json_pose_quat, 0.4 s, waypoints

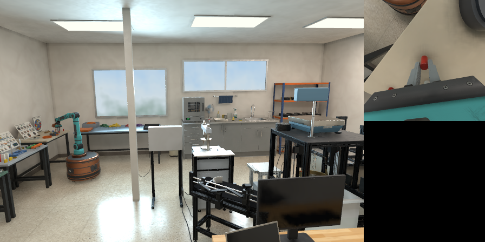R 436 -388 47, 0 0 -100, 73 68 0, 19. Base. Camera -508 4426 897, -33 -93 -16, -94 33 -1
{"arm": {"position": [0.436, -0.388, 0.047], "rotation": [0.001, -0.398, -0.918, 0.000], "gripper": 0.019}, "base": [0.000, 0.000, 0.000]}

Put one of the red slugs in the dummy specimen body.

{"arm": {"position": [0.437, -0.378, 0.072], "rotation": [0.002, -0.415, -0.910, 0.000], "gripper": 0.013}}
